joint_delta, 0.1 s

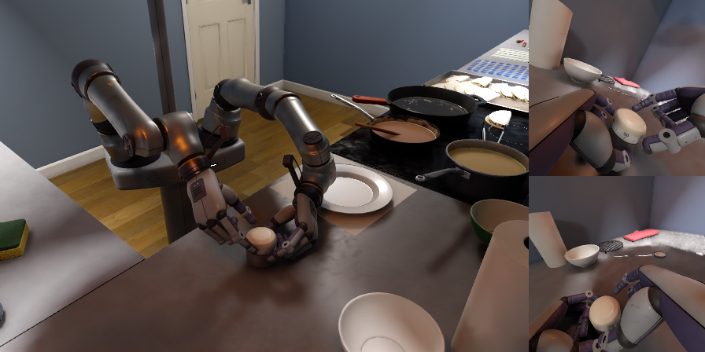R joints -6 50 59 158 -25 -122, 759 -71 63, 28 57 -78, 86 -50 -6, 43, tips 16 6 138, 27 96 139, 5 35 97, -11 31 87. L joints -8 72 30 53 39 -15, 774 -42 19, 1 -89 -46, -99 5 -12, 28, tips 15 -16 137, 26 -87 138, 6 -33 92, -11 -29 81. Camera 1311 -328 564, -76 40 -52, 47 88 0

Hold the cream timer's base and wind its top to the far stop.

R495519485493507513492t500508499i499492499m500501501r500500501 L500501501502499496485t505458488i496545484m500502495r500501495
